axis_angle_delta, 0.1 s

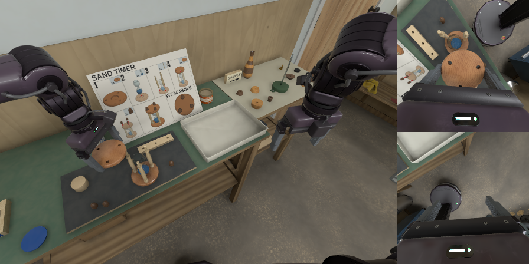R 398 -322 235, 0 0 -100, 0 -100 0, 110. L 486 207 175, -6 -16 -99, -93 36 0, 98. Base. Camera 133 -12 635, 65 -10 -75, -15 -99 0

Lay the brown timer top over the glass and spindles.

right position: 0.0 0.0 0.0
left position: 0.3 -4.4 0.4; rotation: -0.06 0.03 1.00 4.2; gripper: 8.9
base: 0.0 0.0 0.0
